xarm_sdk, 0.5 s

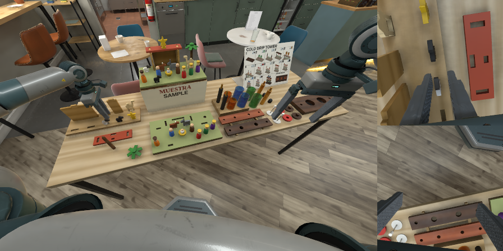R 479 -351 281, 0 0 -100, 0 100 0, 128. L 558 526 102, -1 -1 -100, -93 -36 1, 27. Base. Camera 128 9 638, 60 7 -80, 11 -99 0
right.set_servo_cartesian([479.2, -351.4, 280.5, 180.0, -0.1, 180.0])
right.set_gripper_position(850)
left.set_servo_cartesian([558.3, 525.5, 101.8, 179.5, -0.3, -68.8])
left.set_gripper_position(179)
base.move(0.0, 0.0, 0.0)

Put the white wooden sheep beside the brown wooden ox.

right.set_servo_cartesian([479.3, -351.3, 280.5, 180.0, 0.0, 180.0])
left.set_servo_cartesian([554.4, 571.5, 85.8, 180.1, 0.1, -68.9])
